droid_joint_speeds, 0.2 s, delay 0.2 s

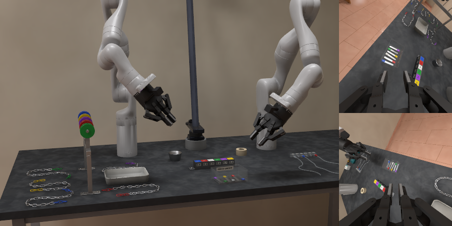R joints -16 17 -6 119 -54 55 74, 449 -193 238, 18 66 -73, 49 -70 -51, 13. L joints -15 32 -14 116 -53 47 97, 456 150 154, 3 -68 -73, -79 -47 40, 35. Camera 2021 -411 555, -97 14 -18, 14 99 -1

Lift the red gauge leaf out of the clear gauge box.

[0.42, 0.06, -0.06, 0.02, -0.05, -0.34, -0.87, 0.85, 0.49, 0.17, 0.05, -0.04, -0.08, -0.26, -0.65, 0.59]
